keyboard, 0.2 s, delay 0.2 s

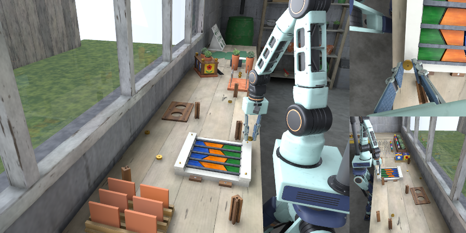R 355 617 1086, 0 100 0, -100 0 -7, 26. Base. Camera 708, 0 43 90, 100 -1 0

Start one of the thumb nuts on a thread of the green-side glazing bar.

> a2 f9 w9 x8
